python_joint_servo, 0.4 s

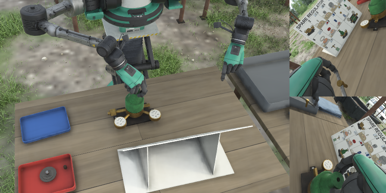R joints 113 55 -99 106 97 -54 4, 527 -124 163, -1 0 -100, 68 73 0, 32, tips 13 22 124, 24 69 125, 6 69 125, -10 41 57, -22 41 52. L joints 74 78 -58 110 91 -63 -5, 504 288 142, -1 0 -100, -82 58 1, 43, tips 15 -8 125, 15 -85 125, 6 -45 63, -10 -43 56, -22 -42 51. Torso joints 227. Base. Camera 1217 -322 982, -61 21 -76, 29 96 4
right.servo_j([1.972, 0.966, -1.720, 1.854, 1.692, -0.949, 0.071])
right.gripper.move(0.032)
right.move_thumb(0.013, 0.022, 0.124)
right.move_index(0.024, 0.069, 0.125)
right.move_middle(0.006, 0.069, 0.125)
right.move_ring(-0.010, 0.041, 0.057)
right.move_little(-0.022, 0.041, 0.052)
left.servo_j([1.291, 1.359, -1.004, 1.925, 1.596, -1.105, -0.081])
left.gripper.move(0.043)
left.move_thumb(0.015, -0.008, 0.125)
left.move_index(0.015, -0.085, 0.125)
left.move_middle(0.006, -0.045, 0.063)
left.move_ring(-0.010, -0.043, 0.056)
left.move_little(-0.022, -0.042, 0.051)
torso.move(0.227)
base.move(0.000, 0.000, 0.000)

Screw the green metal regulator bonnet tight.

right.servo_j([2.118, 0.851, -1.846, 2.007, 1.228, -1.215, 1.213])
right.gripper.move(0.017)
right.move_thumb(0.017, 0.043, 0.119)
right.move_index(0.022, 0.058, 0.123)
right.move_middle(0.006, 0.060, 0.122)
right.move_ring(-0.010, 0.044, 0.056)
right.move_little(-0.021, 0.041, 0.052)
left.servo_j([1.295, 1.362, -1.001, 1.926, 1.600, -1.109, -0.082])
left.gripper.move(0.028)
left.move_thumb(0.016, -0.021, 0.124)
left.move_index(0.016, -0.073, 0.125)
left.move_ring(-0.011, -0.044, 0.055)
left.move_little(-0.021, -0.041, 0.051)
torso.move(0.225)
